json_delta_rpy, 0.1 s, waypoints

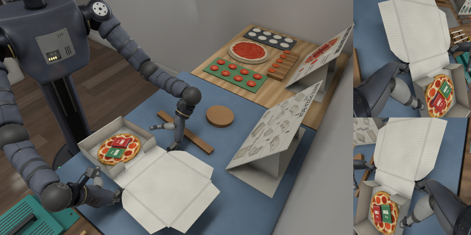R 617 -130 70, -62 61 -50, 75 26 -61, 96, tips 15 -10 124, 21 102 125, 4 104 126, -13 104 121, -28 101 104. L 603 99 70, -53 -68 -50, -78 17 60, 96, tips 15 9 124, 21 -103 125, 4 -103 125, -13 -104 122, -28 -102 104. Base. Camera 1062 -278 821, -48 50 -72, 70 71 3

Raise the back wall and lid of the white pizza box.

{"right": {"position": {"x": 0.7, "y": 0.1, "z": 0.6}, "rotation": {"roll": 0.2, "pitch": -0.7, "yaw": 0.1}, "thumb": {"thumb_x": 0.1, "thumb_y": -0.1, "thumb_z": 0.0}, "index": {"index_x": 1.0, "index_y": 4.0, "index_z": -1.0}, "middle": {"middle_x": 0.1, "middle_y": 0.2, "middle_z": 0.0}, "ring": {"ring_x": 0.1, "ring_y": -0.8, "ring_z": 0.7}, "little": {"little_x": -0.1, "little_y": 0.7, "little_z": -1.0}}, "left": {"position": {"x": 0.3, "y": 0.2, "z": -0.5}, "thumb": {"thumb_x": 0.9, "thumb_y": 0.3, "thumb_z": 0.6}, "index": {"index_x": 0.2, "index_y": 0.1, "index_z": 0.4}, "middle": {"middle_x": 0.1, "middle_y": -0.4, "middle_z": -0.8}, "ring": {"ring_x": 0.1, "ring_y": -0.2, "ring_z": -0.1}, "little": {"little_x": 0.1, "little_y": -0.2, "little_z": -0.1}}}
